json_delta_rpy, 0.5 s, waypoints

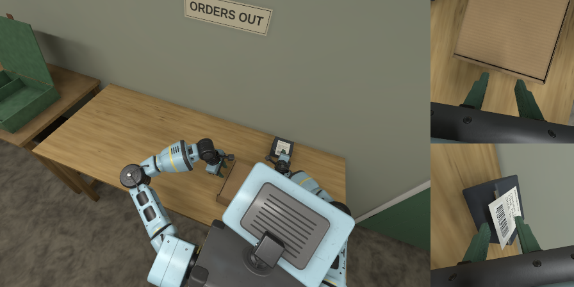R 789 -60 81, 91 -1 -42, 42 -1 91, 40. L 491 218 186, 19 -37 -91, -98 0 -20, 42. Base. Camera -16 127 1071, 58 17 -79, 35 -94 6

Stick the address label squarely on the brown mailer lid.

{"right": {"position": {"x": 0.0, "y": 0.0, "z": -0.1}, "grip": 0.00}}
